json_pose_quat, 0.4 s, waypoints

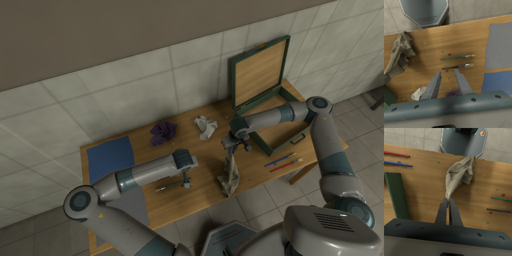R 528 -108 158, 1 0 -100, 0 100 0, 8. L 498 180 226, 21 0 -98, 0 100 0, 44. Base. Camera 139 231 1168, 52 -16 -84, -36 -93 -4
{"right": {"position": [0.528, -0.108, 0.158], "rotation": [0.004, 0.000, 1.000, 0.000], "gripper": 0.008}, "left": {"position": [0.498, 0.180, 0.226], "rotation": [0.106, 0.000, 0.994, -0.002], "gripper": 0.044}, "base": [0.000, 0.000, 0.000]}

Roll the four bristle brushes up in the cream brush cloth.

{"right": {"position": [0.578, -0.162, 0.092], "rotation": [0.002, 0.000, 1.000, -0.001], "gripper": 0.006}, "left": {"position": [0.496, 0.176, 0.222], "rotation": [0.089, 0.000, 0.996, -0.002]}}
